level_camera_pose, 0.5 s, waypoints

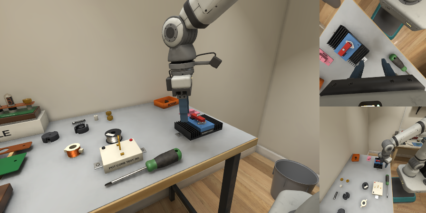R 70 181 421, 9 100 1, -23 3 -97, 52. Base. Camera 1107, -1 35 94, 100 3 0
R518545355509600501477503403052 B500500500

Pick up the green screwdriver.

R504545335514599506534501406052
